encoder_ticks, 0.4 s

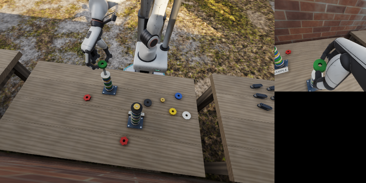R joints 52 -17 117 20 61 -37, 457 -250 283, 26 33 -91, 79 -62 0, 28, tips 22 33 157, 23 100 160, 9 64 89, -14 61 79, -31 60 72. Torso joints 357. Base. Camera 922 -24 853, -49 -2 -87, -11 99 4
2635,1849,3374,2277,2742,1629,28,22,33,157,23,100,160,9,64,89,-14,61,79,-31,60,72,357,0,0,2048

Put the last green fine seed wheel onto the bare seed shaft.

2627,1840,3421,2298,2679,1657,12,22,40,156,24,93,158,9,64,89,-14,61,80,-31,59,72,357,0,0,2048
